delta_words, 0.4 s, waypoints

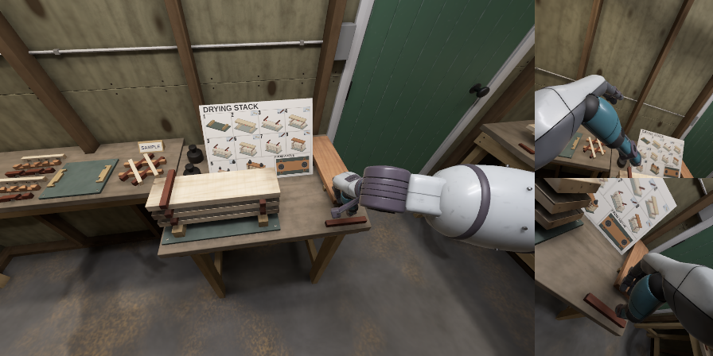R 250 522 378, 27 96 5, -17 0 99, 31, tips 21 33 153, 30 84 154, 6 84 155. L -481 27 258, 68 51 52, 45 26 -85, 119, tips 21 14 152, 30 -130 154, 6 -130 154. Base. Camera 1467, 0 72 69, 100 0 0

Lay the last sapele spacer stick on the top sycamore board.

R right 18 down 29 near 12 tipaway 0 open 1t500500500m500499500 L right 0 tipaway 0i500500500m500500500 B500500500
